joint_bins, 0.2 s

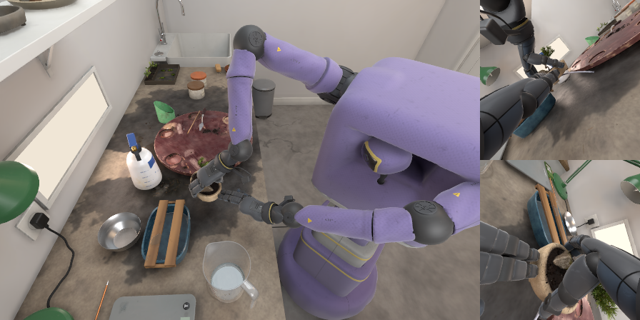R joints -46 141 13 113 52 -53 98, 492 -424 110, -14 -34 -93, 94 -33 -2, 83, tips 14 -12 103, 26 93 106, 7 93 106. L joints 81 -23 -118 48 55 -2 40, 461 -298 57, 12 -42 -90, -29 85 -44, 26, tips 52 -88 64, 26 -129 85, 7 -129 85. Torso joints 348. Camera 792 -12 740, -53 -47 -71, -68 74 1

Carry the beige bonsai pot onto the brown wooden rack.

128 128 128 128 128 128 128 231 128 128 128 128 128 128 128 128 128 126 129 131 129 126 126 127 86 128 128 128 128 127 127 128 128 128 128
